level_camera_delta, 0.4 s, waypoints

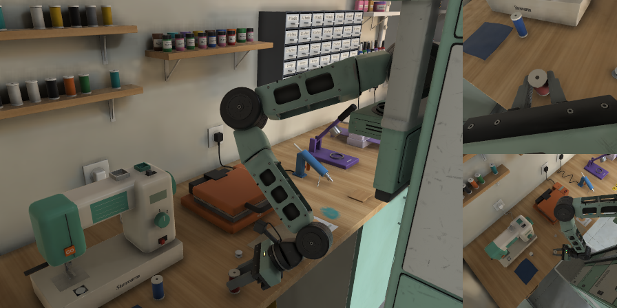R 4 611 684, -81 58 10, 12 0 99, 26. Camera 653, 0 38 92, 100 0 0

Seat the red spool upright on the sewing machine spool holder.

R475434509500503500494
